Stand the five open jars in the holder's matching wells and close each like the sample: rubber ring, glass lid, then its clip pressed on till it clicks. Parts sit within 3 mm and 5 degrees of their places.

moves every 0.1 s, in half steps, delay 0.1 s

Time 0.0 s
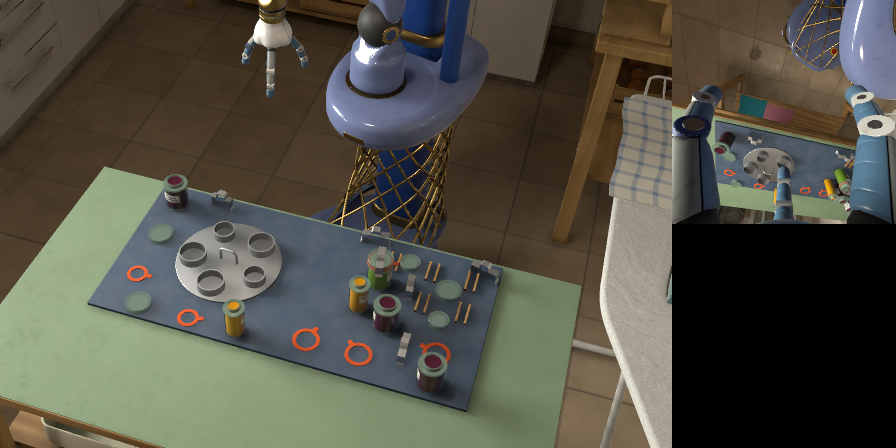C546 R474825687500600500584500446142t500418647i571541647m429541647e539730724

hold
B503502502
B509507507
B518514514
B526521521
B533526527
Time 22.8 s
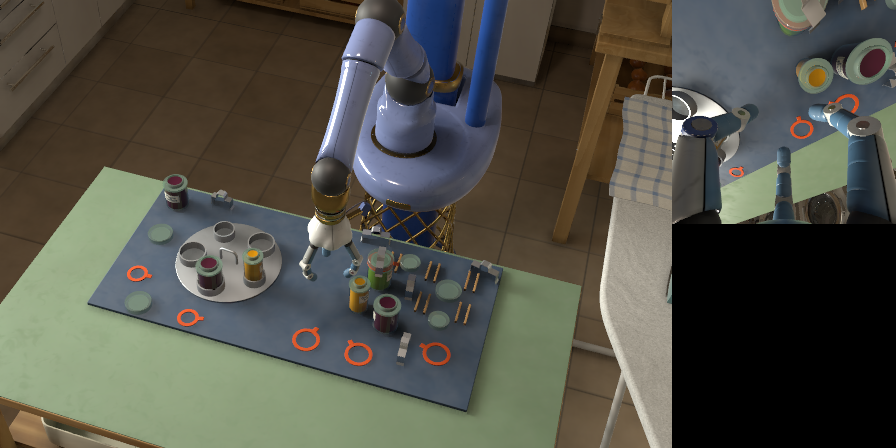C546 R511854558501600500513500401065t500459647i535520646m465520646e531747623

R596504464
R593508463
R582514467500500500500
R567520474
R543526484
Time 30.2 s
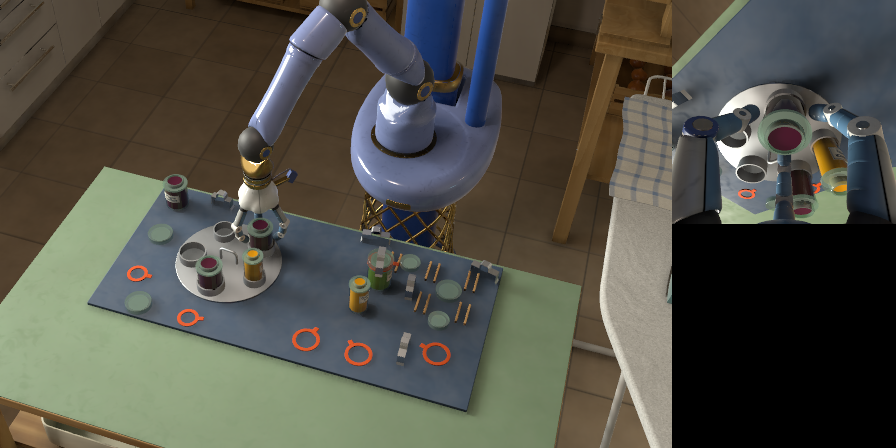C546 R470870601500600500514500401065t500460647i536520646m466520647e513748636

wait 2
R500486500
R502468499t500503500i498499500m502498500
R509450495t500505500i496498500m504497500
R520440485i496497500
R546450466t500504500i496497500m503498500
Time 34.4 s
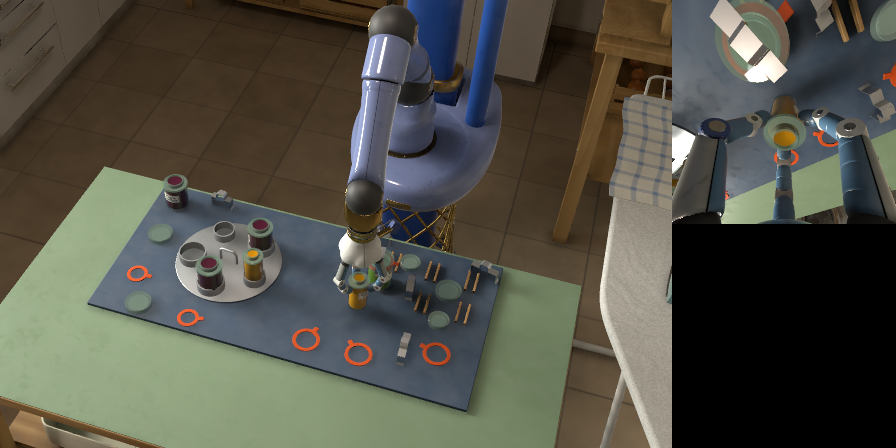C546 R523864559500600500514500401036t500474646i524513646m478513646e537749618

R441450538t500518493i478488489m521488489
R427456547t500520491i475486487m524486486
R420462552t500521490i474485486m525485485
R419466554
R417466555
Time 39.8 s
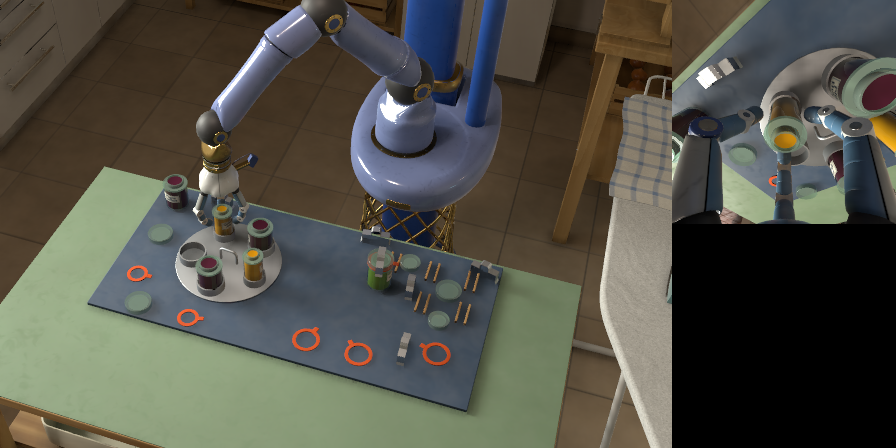C546 R447866610500600500514500401054t500465647i530517647m470518646e504752640

R490438509m495503500
R467446528
R444464548
R431484559m499500500
R428500562
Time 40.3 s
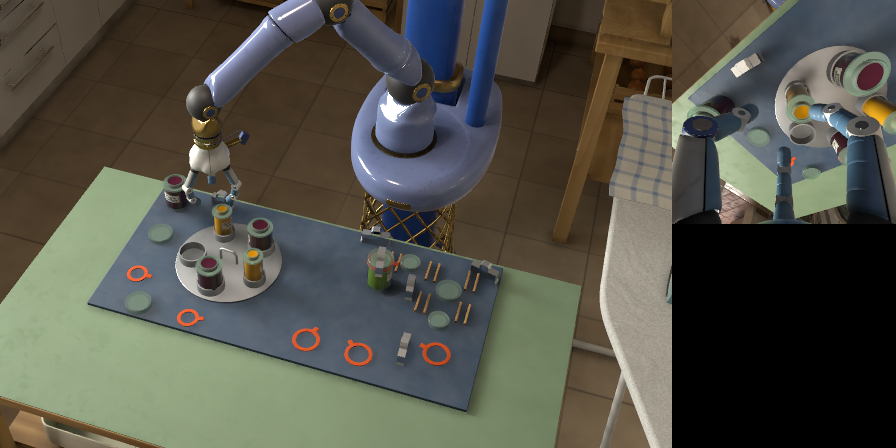C546 R441854616500600500514500401065t500459647i535520647m465521646e505750644

R426508562
R428514562
R436518555
R447520545
R464522531
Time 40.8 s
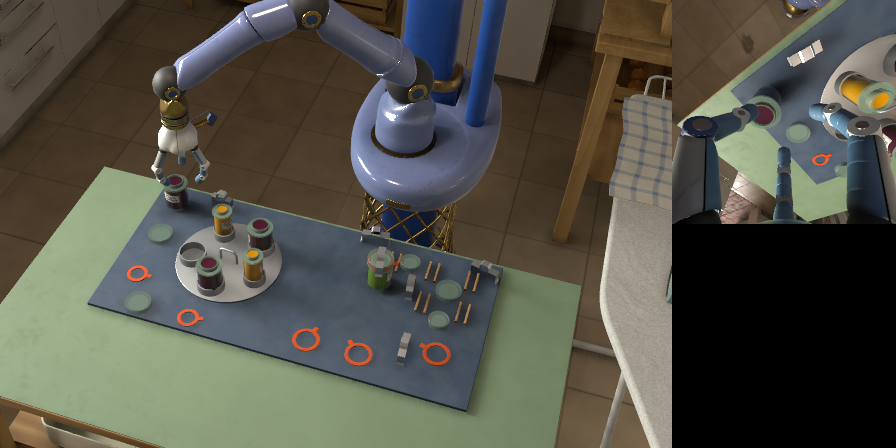C546 R423857632501600500514500401066t500459647i536520647m465520647e493758650

R480522517
R494514506
R498504501
hold
hold
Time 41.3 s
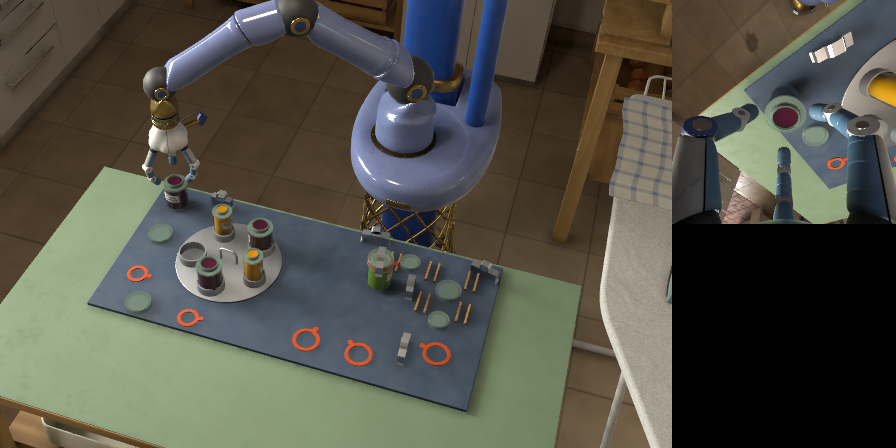C546 R417861637500600500514500401066t500459647i536520647m465520647e489763651

hold
R500514500
R500528500
R501536497
R501536497t500503500i497499500m502499500
R500530500t500506500i495497500m504498500
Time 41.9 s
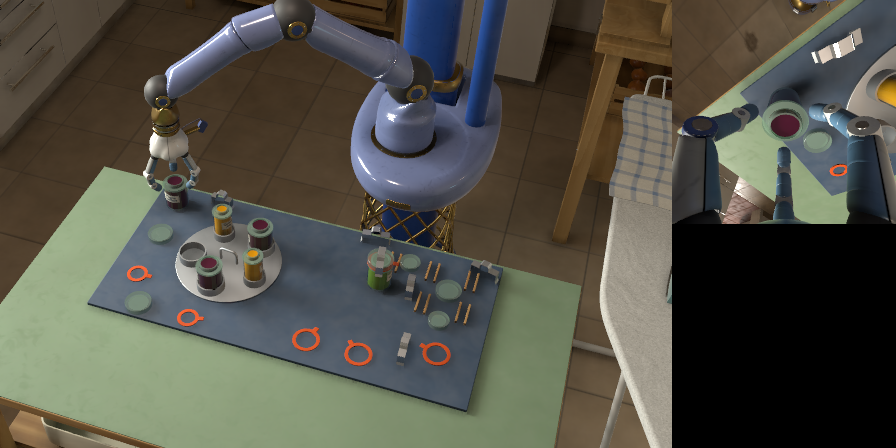C546 R417867637500600500514500401066t500459647i536520647m465520647e488765651

R501524502
R500512500t500506500i495497500m504497500
R500506500t500506500i495497500m504497500
R500502500t500506500i499500500m504497500
Rt500501500m504498500
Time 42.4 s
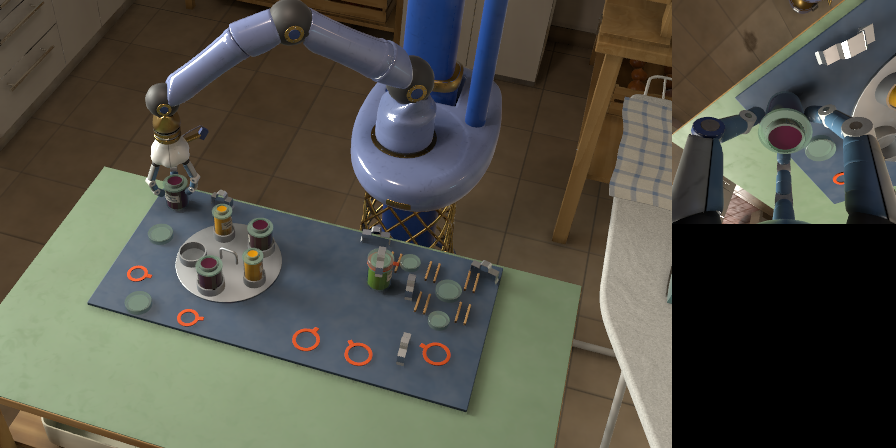C546 R418871637500600500514500401051t500468647i530518647m471517647e486767651

Rm505498500
Rt500506498i492495498m506497498
Rt500516495i482489493m515491494
Rt500523491i473484487m524486488
R499492498t500524490i471483486m526485487
R501480497m526485487
R505470484
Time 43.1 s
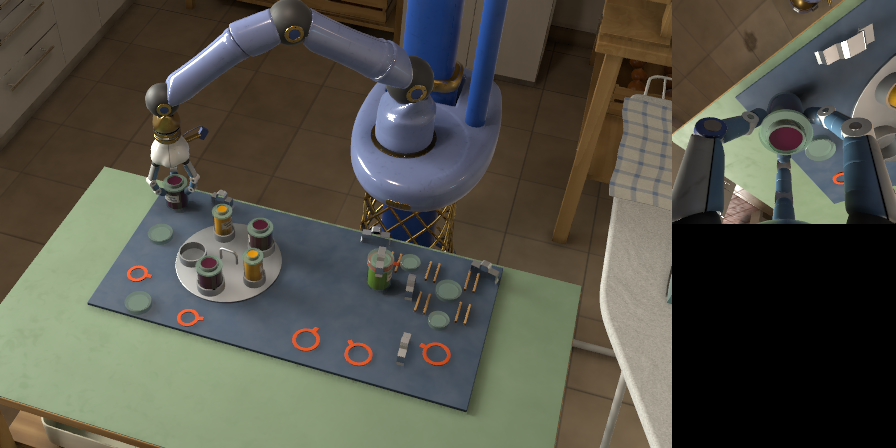C546 R417870636500600500514500401047t500470646i529517646m473515646e487766651

R515466461
R522468438
R527470422
R529474415
R530478412
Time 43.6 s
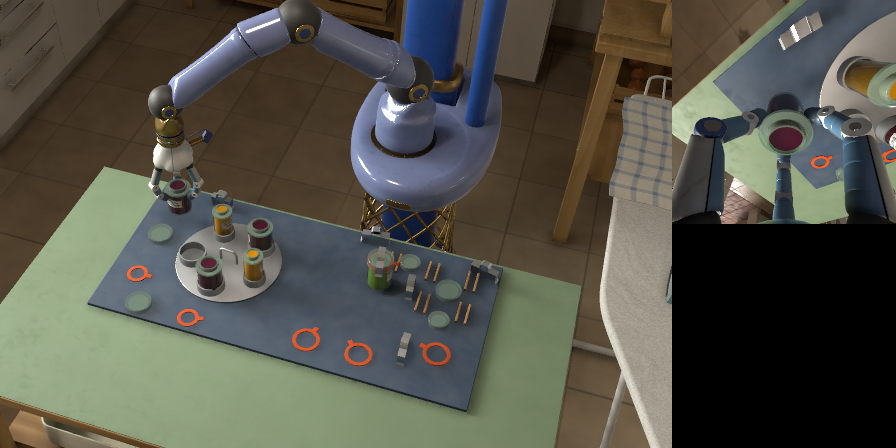C546 R422862622500600500514500401047t500470646i529517646m473515646e491763645

R532480412
R532482412
R529488415
R526496424i473482487
R520504445
